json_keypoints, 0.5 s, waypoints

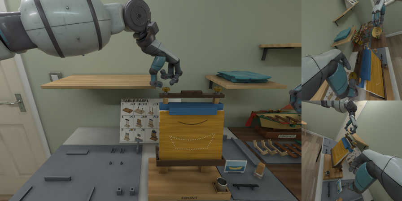R 646 -511 1207, 11 17 -98, 55 81 21, 34, tips 21 31 153, 33 85 154, 9 86 154. L 760 -56 1257, 2 0 -100, -58 82 -1, 22, tips 24 -28 133, 25 -88 135, 9 -55 92. Base. Head 0 20. Camera 242 0 1389, 94 0 -34, 0 -100 0
{"right": {"points": [632.3, -531.7, 1323.9, 631.2, -532.7, 1200.9, 660.9, -489.0, 1212.1], "thumb": [21.5, 30.7, 153.0], "index": [33.3, 84.7, 154.3], "middle": [9.4, 85.5, 154.1]}, "left": {"points": [758.2, -55.5, 1377.5, 748.0, -38.5, 1257.3, 772.4, -73.0, 1257.7], "thumb": [24.2, -28.4, 133.1], "index": [25.0, -87.6, 134.8], "middle": [8.9, -54.5, 92.3]}, "base": [0.0, 0.0, 0.000], "head": [0.001, 0.350]}

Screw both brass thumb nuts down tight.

{"right": {"points": [631.8, -532.2, 1323.9, 630.7, -533.2, 1200.9, 660.4, -489.5, 1212.1], "thumb": [21.4, 30.8, 153.0], "index": [33.3, 84.1, 154.2]}, "left": {"points": [757.8, -56.3, 1396.0, 747.5, -39.0, 1275.8, 772.1, -73.9, 1276.2], "thumb": [24.3, -27.7, 133.0], "index": [25.0, -88.0, 134.7], "middle": [8.9, -54.5, 92.4]}, "base": [-0.1, 0.0, 0.000], "head": [-0.002, 0.351]}
